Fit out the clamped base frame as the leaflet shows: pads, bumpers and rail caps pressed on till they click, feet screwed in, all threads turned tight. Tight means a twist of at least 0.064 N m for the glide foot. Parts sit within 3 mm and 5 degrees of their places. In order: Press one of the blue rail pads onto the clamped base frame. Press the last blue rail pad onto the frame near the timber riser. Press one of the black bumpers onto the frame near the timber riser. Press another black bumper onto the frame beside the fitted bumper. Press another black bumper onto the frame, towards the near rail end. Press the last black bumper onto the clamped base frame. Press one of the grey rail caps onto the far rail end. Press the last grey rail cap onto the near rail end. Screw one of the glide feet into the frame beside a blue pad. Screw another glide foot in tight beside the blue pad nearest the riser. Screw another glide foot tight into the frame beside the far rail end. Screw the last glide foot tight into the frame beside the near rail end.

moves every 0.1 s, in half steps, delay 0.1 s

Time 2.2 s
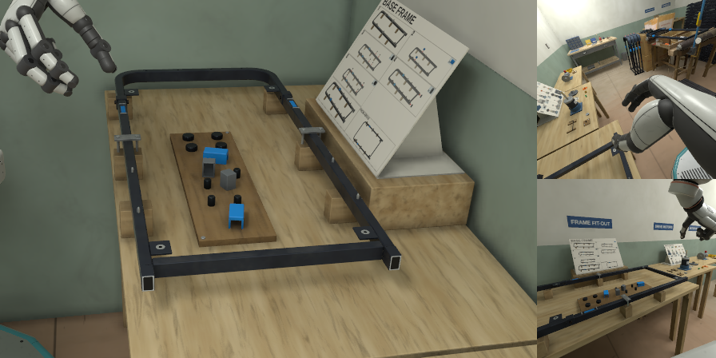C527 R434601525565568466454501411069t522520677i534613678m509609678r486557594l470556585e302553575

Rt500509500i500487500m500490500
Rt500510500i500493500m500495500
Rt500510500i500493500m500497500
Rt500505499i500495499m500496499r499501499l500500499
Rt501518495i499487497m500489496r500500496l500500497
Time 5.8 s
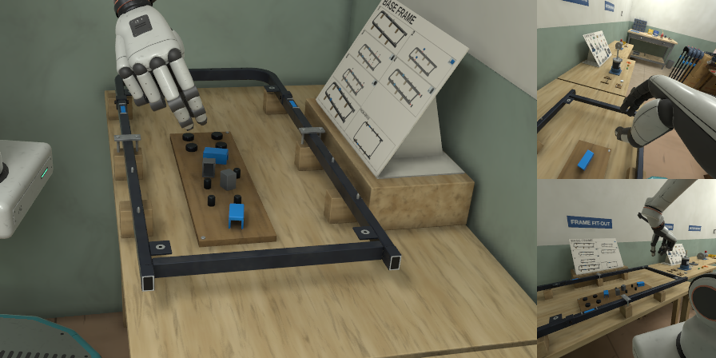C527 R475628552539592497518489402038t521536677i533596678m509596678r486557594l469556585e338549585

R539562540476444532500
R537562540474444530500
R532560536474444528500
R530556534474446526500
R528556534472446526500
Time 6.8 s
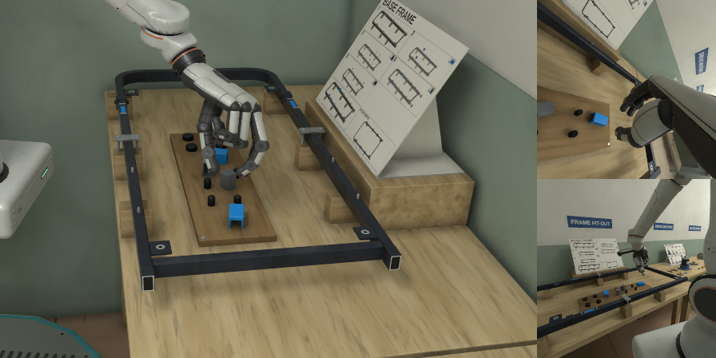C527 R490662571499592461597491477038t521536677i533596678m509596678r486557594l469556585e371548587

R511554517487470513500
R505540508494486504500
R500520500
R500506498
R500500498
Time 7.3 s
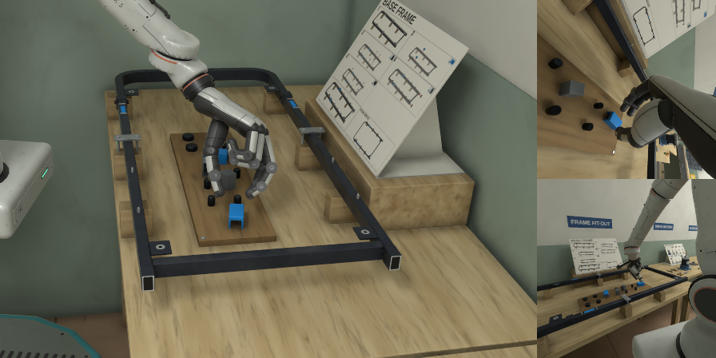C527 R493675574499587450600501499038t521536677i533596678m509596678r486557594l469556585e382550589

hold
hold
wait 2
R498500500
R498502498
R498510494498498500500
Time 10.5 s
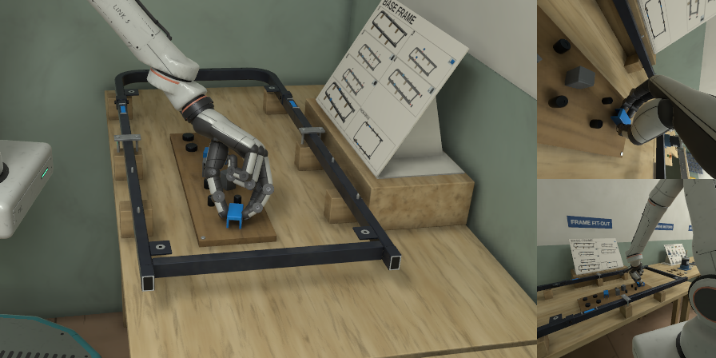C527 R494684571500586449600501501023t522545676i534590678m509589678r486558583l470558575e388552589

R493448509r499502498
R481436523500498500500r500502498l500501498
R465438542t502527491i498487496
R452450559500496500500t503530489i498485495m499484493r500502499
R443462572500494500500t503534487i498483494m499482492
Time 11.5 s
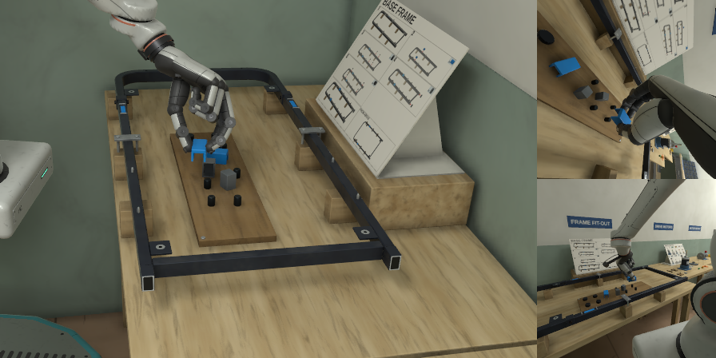C527 R472661599504586448600500508022t522546676i534590678m509589678r486561580l469560572e360547587

R435480580500494504500
R437486578500494504500
R439488578502496504500
R437490580502496504500
R435492582500496504500
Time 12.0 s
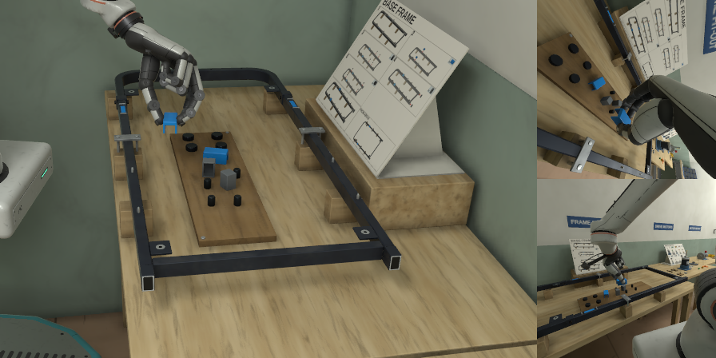C527 R455657621507586449599500513022t522546676i534590678m509589678r486561580l469560572e354547582

R435496582500496504500
R439500580500496504500
R437502580502494504500
R439504580502494504500
R437504582
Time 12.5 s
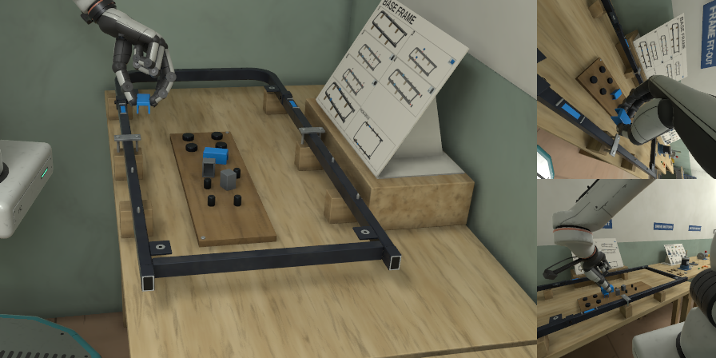C527 R438656644510586449598500519022t522546676i534590678m509589678r486561580l469560572e357547585

R441508578500496502500
R446516568500496502500
R461524549
R480530525502498504500
R493526510
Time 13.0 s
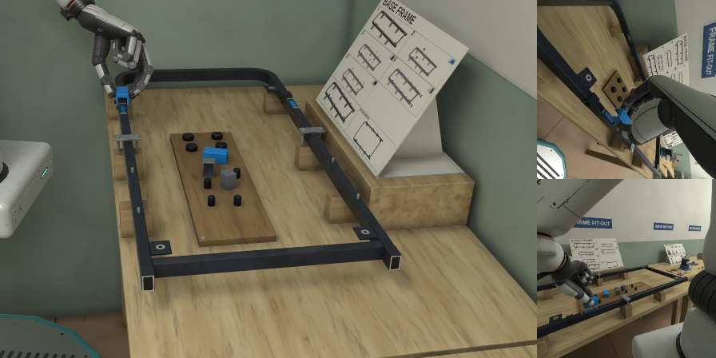C527 R424660662511585449598501522022t522546676i534590678m509589678r486561580l469560572e361548597

R498512502
R500504500t503532489i498484495m499483493
Rt502524492i498488496m499486494r499501499
hold
hold
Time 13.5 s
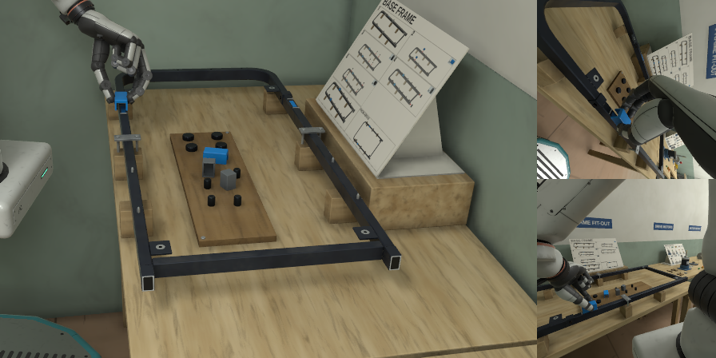C527 R423663663510586450597502523023t521545676i534590678m508589678r486561579l469560572e362548600

hold
hold
hold
R500498498
hold
R500498496
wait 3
R500500500500496498500
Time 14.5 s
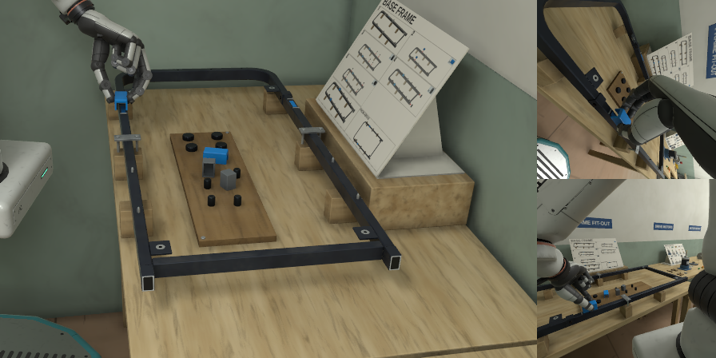C527 R423663663510586450597502523023t521545676i533590678m508589678r485562579l469560572e361548599

R502504502500492498500
R502508500500492498500
R502510498
R500512498500498500500
R500512498
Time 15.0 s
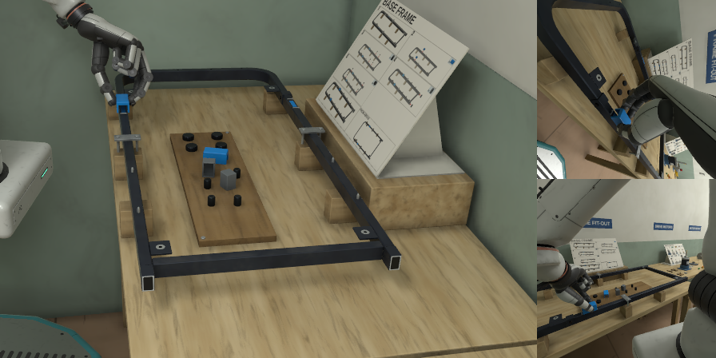C527 R424665663514586450596501527023t521545676i533590678m508589678r485562579l469560572e361548599

hold
hold
hold
R500508498t503532489i498484495m500483493
R500518498t503534488i498483495
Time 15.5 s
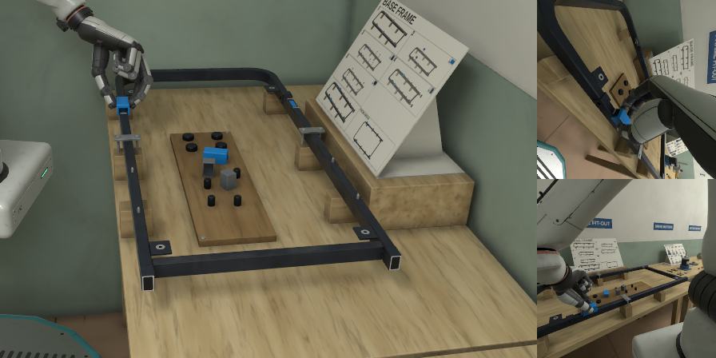C527 R424667663514586450596501528023t521545676i533590678m508589678r485562579l469560572e362548600

R500522498t503534487m499482492
R500522498
R498524496t504536486i497482494m499481492
R498532496t506542482i497480493m499479491
Rt507547479i497478492m499477490
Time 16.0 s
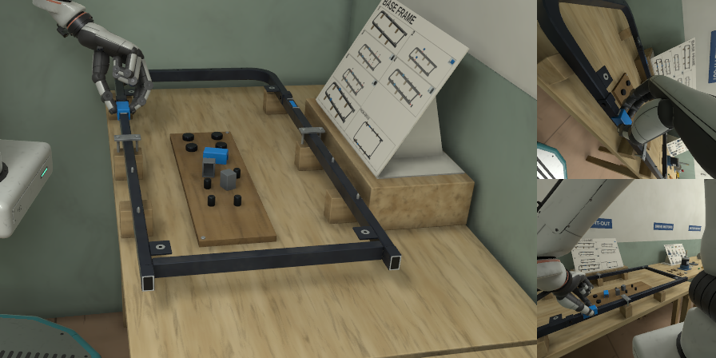C527 R424670664514586451596500527022t519545676i533589677m509588677r485562579l469560572e362548603

R499528492t509549478i497477491m499476489
Rt509548478
hold
R499524492
R499516492
R499506492
R499498492
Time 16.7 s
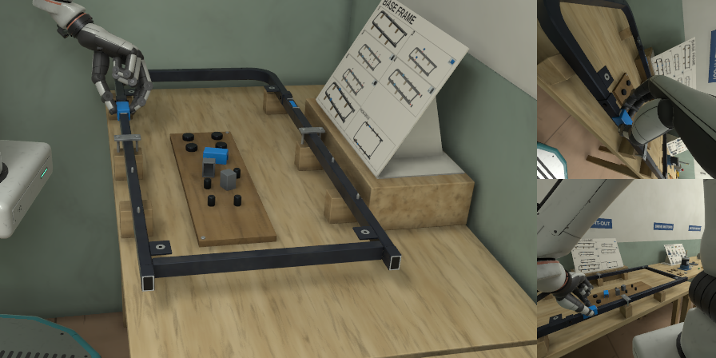C527 R424671664514586450596500527022t518546676i532589677m508588677r485562579l469560572e363549604

R500492494
R500490494
hold
R500492496
hold
Rt504537486i498482494m499481492
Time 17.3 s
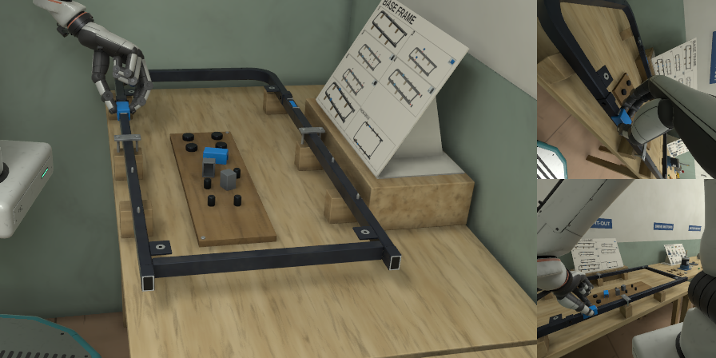C527 R424670663514586450596501528022t520546676i533590678m509589678r485562579l469560572e362548602

R500494498t501513497i499494499m500493498
R500498498t500499500i500501500m500501500
hold
Rt500499499i500502499m500501499
Rt500499500i499502500m500502500
Rt500494500i500505500m500505500r500499502l500499502
Rt500492500i500506500m500506500
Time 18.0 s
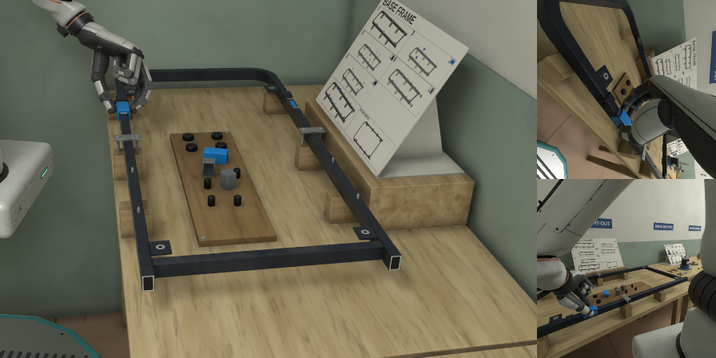C527 R424670663514586450596501528028t521543676i533593678m509592678r485562579l469560572e362548602

Rt501494500i501503500m500504500r500497508l501497507
R500496500t501499500i500499500m500501500r500498505l501498504
R500480502500498500500r500498509l501498507
R504462504502494502500t500501501r500499507l501499506
R526454492510482503500r500499506l501499506
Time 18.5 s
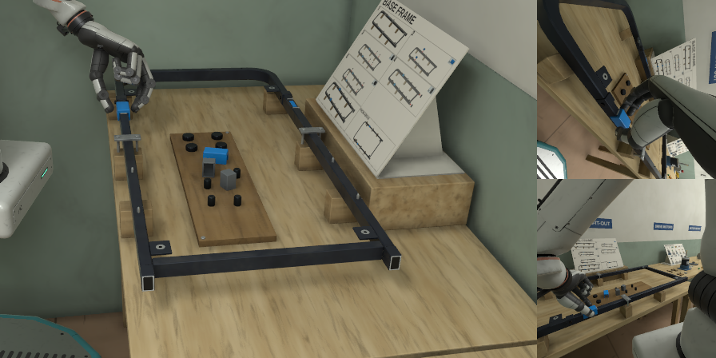C527 R424668664514586450596501528038t521537676i533596678m509597678r486558587l469556579e362548601

R548460475516468505500
R560474462518462507500
R564484460518460505500
R558490464518464505500
R546494469516470505500
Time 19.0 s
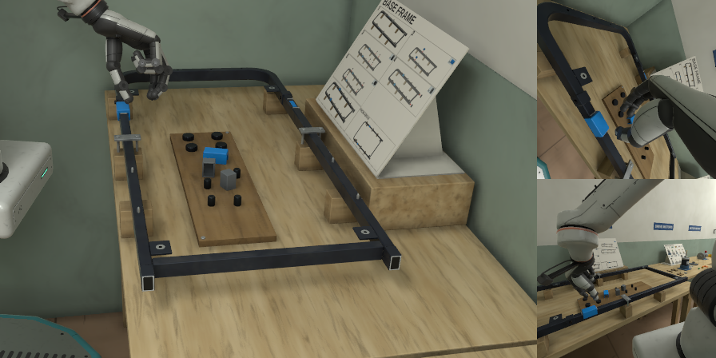C527 R437660658521592466584501555038t521537677i533596678m509597678r486557593l470555585e354547579

R540496473512472503500
R538496475512476503500
R529498480510484503500
R523496484506488502500
R519498487504490500500
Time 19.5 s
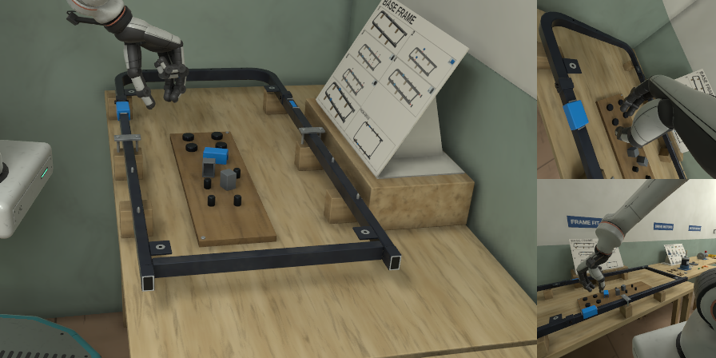C527 R447660653522596481569498572038t521537677i533596678m509597678r486557593l470555585e347548576

R519500487504490502500
R521500487504490502500
R521500485504490502500
R517500485504490504500
R519500487504488504500
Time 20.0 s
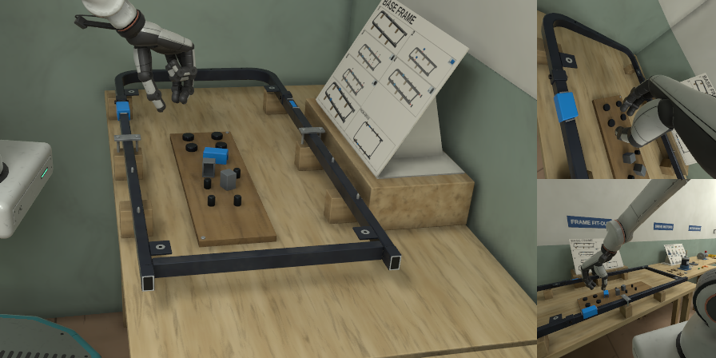C527 R453660650522597488561496580038t521537677i533596678m509597678r486557593l470555585e347547579

R523500486504486504500
R527502484506484504500
R527502484506484504500
R529502484506484504500
R527504484506482506500
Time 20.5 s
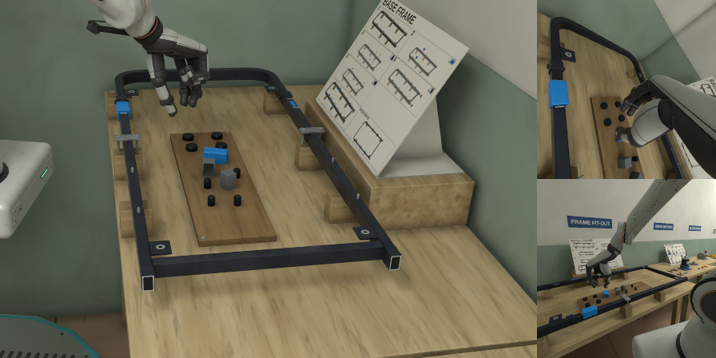C527 R460660647519598496549495587038t521537677i533596678m509597678r486557593l470555585e353547583

R539506479507476508500
R554510472509468511500
R568516464511462515500
R570526461511462515500
R554534468509468511500
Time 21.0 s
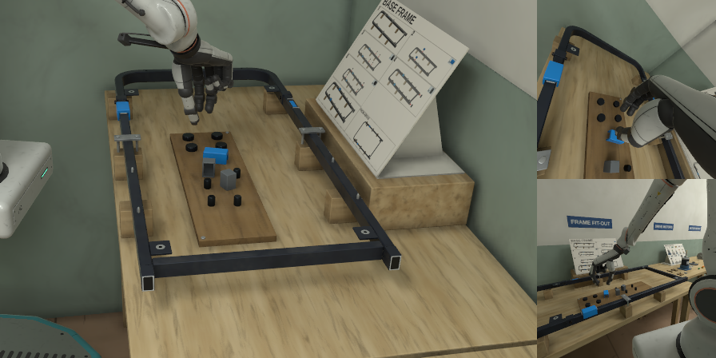C527 R472663641509599507525491596038t521537677i533596678m509597678r486557593l470555585e375548588

R531536482505480508500
R511530491
R500514496500498500500
R498504498
hold
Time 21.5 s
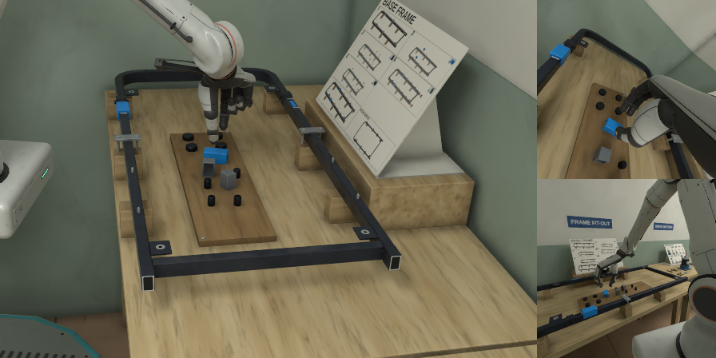C527 R480671637501599513510487599038t521537677i533596678m509597678r486557593l470555585e394555588

hold
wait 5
R496498500
hold
hold
hold
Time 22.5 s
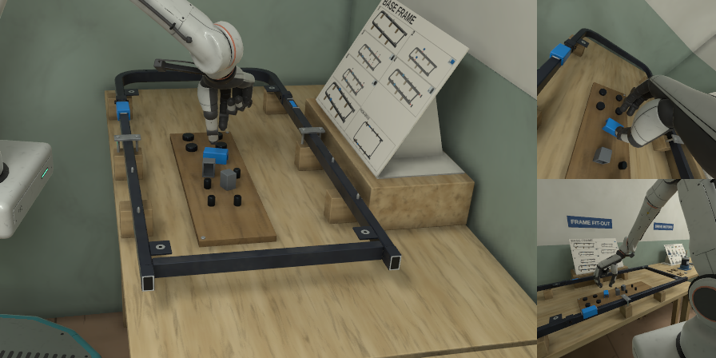C527 R480671637501599513510487599038t521537677i533596678m509597678r486557593l470555585e394555588

R498514496
R498530494502500500500
R498540496
R500540498
R500536500500500498500
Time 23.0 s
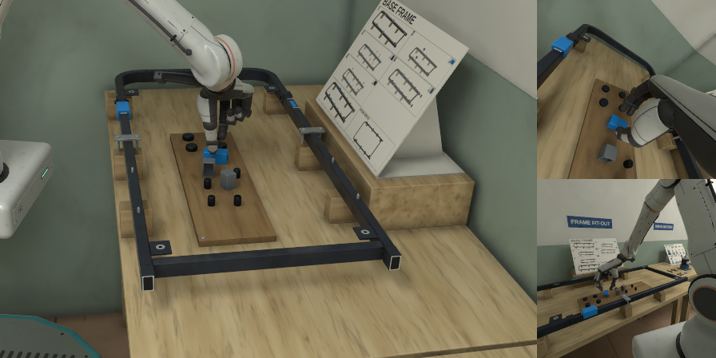C527 R480678637501599513510487599038t521537677i533596678m509597678r486557593l470555585e397556588

R498528500
hold
R496502500
hold
R498498498
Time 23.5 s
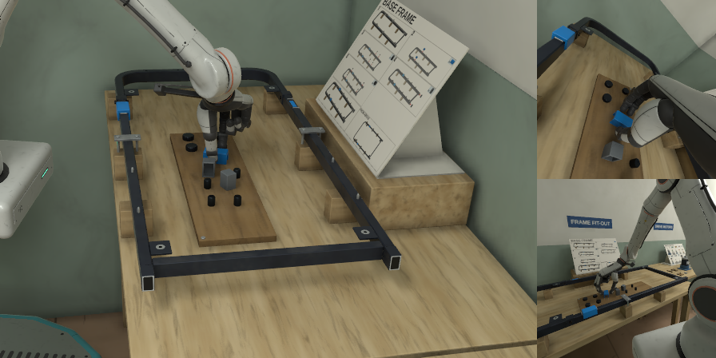C527 R480683637502599513510487599038t521537677i533596678m509597678r486557593l470555585e401558588

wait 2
Rt500506500i501497501m500495500
hold
Rt500506500i500495500m500495500
Rt500505500i500493500m500495500
Rt500502500i500493500m500495500
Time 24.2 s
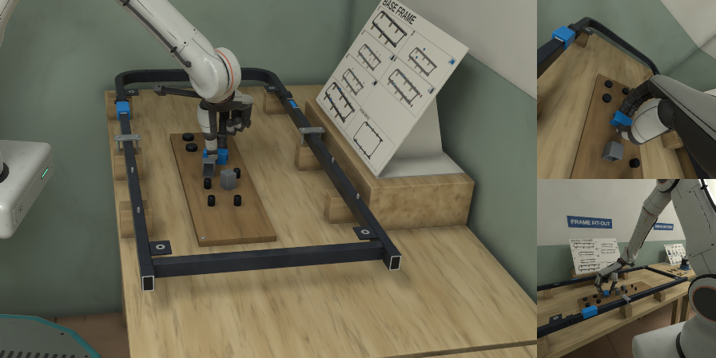C527 R480683637502599513510487599027t521543677i534592678m509591678r486557593l470555585e401558588

Rt500504498i500498499m500498499
Rt501512496i499496498m499496498r500500497l501501497
Rt502520494i498494497m499494497r500500496l501501496
Rt502520494i498492497m499492496r500500496
Rt502519495i499491498r500500496l501501496
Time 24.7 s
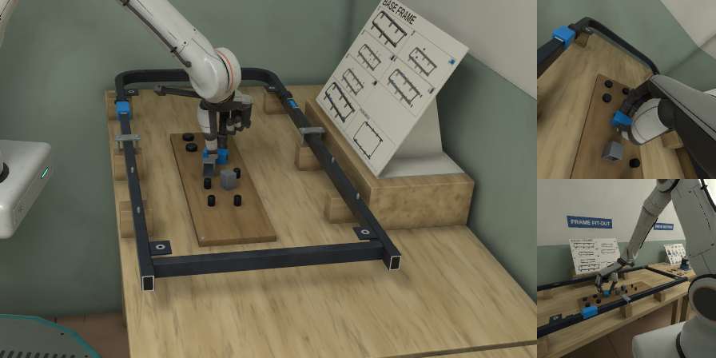C527 R480683637502599513510487599024t521544676i534590678m509590678r486557591l470556582e401558588

Ri499491498m500492497r500500496
Rr500501496l501501497
Rr500501496l500501497
R498488500
R500468500r500501496l500501497
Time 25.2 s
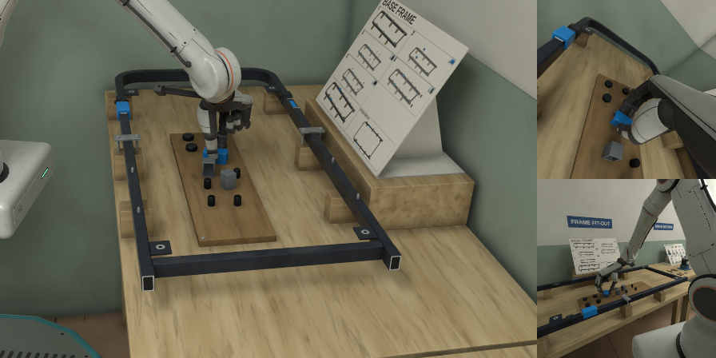C527 R480683637502599513510487599024t521545676i534590678m509590677r486558584l470558576e401558588

R504448506500506500500
R515432517500514500500r500501497l500501497
R528434532500524500500r499502498
R541446545500536500500
R550458555502542498500
